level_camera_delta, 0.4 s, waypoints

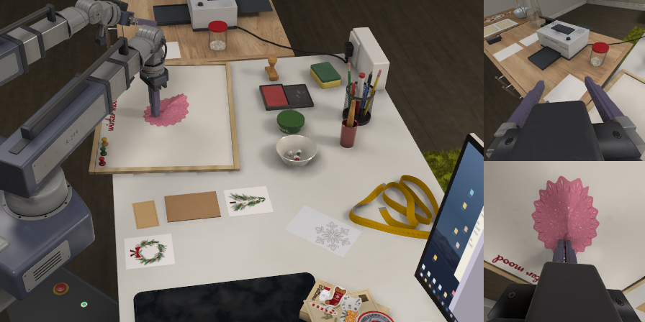R -213 1190 1575, 0 100 0, 60 0 -80, 2. L -277 1071 1883, 50 50 71, 82 0 -57, 80. Camera 1213, 2 66 75, 100 -3 0

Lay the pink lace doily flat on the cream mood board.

R500504500500500500503 L500503500500500500500
